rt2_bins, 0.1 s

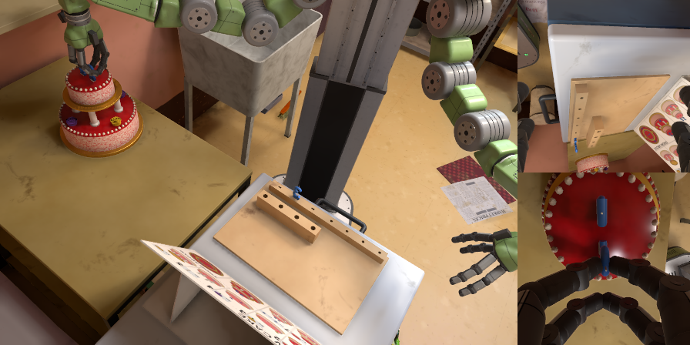R 344 -716 266, -4 0 -100, -93 37 3, 2, tips 19 -7 146, 18 11 146, -18 4 145, -18 -6 145. L 577 345 160, 10 -58 -81, 95 -19 25, 126, tips 19 74 146, 18 -74 146, -18 -74 146, -18 74 146. Base. Camera 1152 -86 990, -63 -9 -77, -26 96 10

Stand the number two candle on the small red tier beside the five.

0 128 128 128 128 128 128 254 128 125 129 128 133 130 128 133 130 128 123 130 128 128 128 128 128 128 0 128 128 128 128 128 128 128 128 128 128 128 128 128 128 128
